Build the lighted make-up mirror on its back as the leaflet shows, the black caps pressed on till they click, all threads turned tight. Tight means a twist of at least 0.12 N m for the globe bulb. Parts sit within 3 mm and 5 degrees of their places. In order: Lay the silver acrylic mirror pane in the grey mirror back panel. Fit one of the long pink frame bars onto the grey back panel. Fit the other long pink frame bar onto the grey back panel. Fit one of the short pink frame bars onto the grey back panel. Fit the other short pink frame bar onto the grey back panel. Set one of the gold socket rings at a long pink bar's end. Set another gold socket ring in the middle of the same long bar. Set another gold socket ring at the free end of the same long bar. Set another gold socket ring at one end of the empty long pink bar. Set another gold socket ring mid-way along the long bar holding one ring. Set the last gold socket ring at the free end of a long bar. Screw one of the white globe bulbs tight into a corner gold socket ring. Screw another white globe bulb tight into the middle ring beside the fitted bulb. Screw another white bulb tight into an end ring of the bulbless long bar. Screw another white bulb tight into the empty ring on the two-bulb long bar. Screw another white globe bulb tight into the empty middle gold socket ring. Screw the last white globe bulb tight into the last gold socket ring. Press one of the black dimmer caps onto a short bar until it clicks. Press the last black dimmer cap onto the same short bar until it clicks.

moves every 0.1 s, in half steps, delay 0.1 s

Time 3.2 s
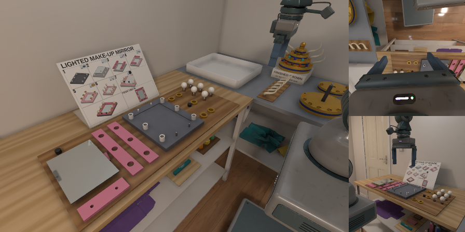C536 R591549409501600500438500421110e622454335

hold
B496500498
B485500493
B469500485
B454501477
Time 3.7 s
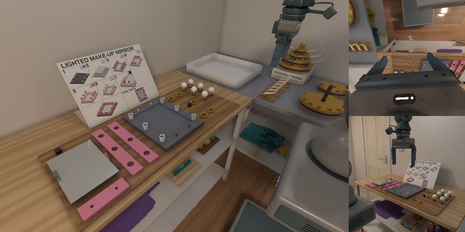C536 R596549406501600500437500422110e626454331

B443502471
B438502469
R502500500 B437502471
B442501474
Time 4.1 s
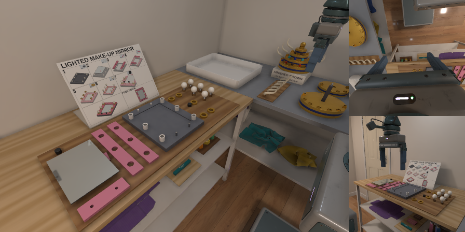C536 R622549392501600500431500428110e645454315

B450501477
B463501483
B478500489
B494500499
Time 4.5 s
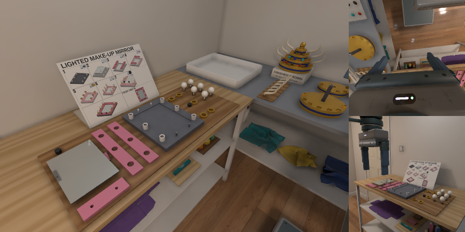C536 R638549381501600500427500432110e657454304

B505500510
B511500521
R498500500 B515501533
R498500498 B520501544
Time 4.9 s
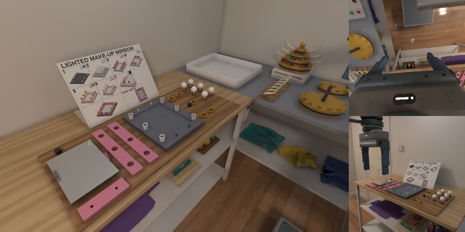C536 R631549383501600500430500428110e654454306

B525501553
R496500501 B529502561
B533502569
B536503575
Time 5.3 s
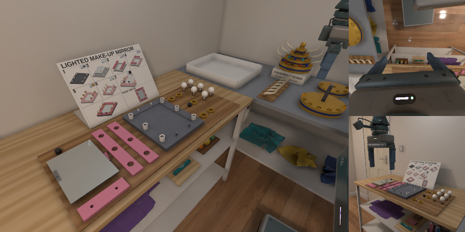C536 R608549385501600500443500418110e644454313

B538503578
B539503583
B540503584
B540504584
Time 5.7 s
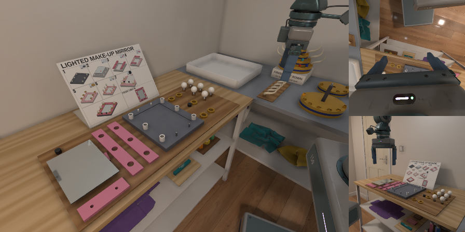C536 R576549381501600500464500407110e628454320

B540503583
B538503578
B535503572
B532503568
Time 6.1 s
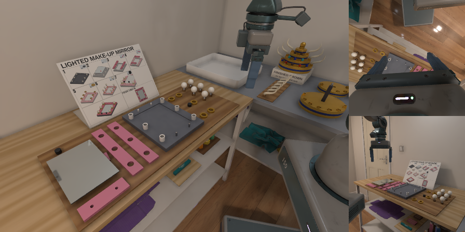C536 R550549372501600500483500401110e615454322

B529502560
B525502549
B520501540
B514501531
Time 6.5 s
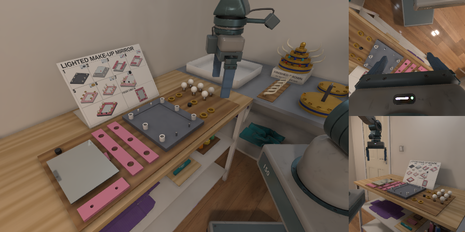C536 R530549361501600500500500400110e601454322

R502500502 B509501520
hold
B503501497
B505501484
